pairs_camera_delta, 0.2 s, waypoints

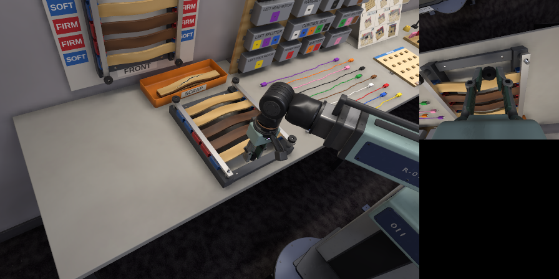R 132 47 841, -14 62 77, -90 24 -36, 28. Base. Camera 1517, 14 -62 -77

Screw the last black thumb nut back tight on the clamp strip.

position x=-48 y=+13 z=-32 rotation rx=+2.5 ry=-13.1 rz=-16.1 grip=-28 | base forward=+0 left=+0 turn_left=+0.0
